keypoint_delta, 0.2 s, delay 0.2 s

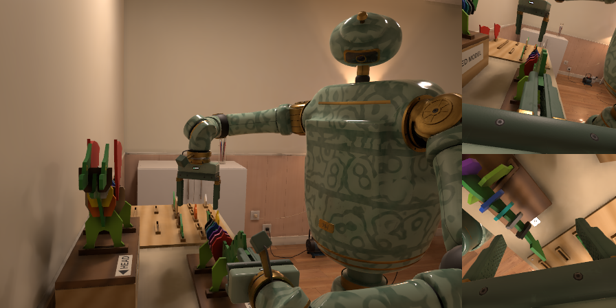R -86 264 956, 0 100 -1, -97 0 24, 96. L 38 268 617, -23 -1 97, 97 0 24, 6. Base. Camera 428, 0 12 99, 100 -4 0

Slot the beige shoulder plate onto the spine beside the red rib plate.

R462510590490499473512499530 L500500500495500499505500502 B500500500
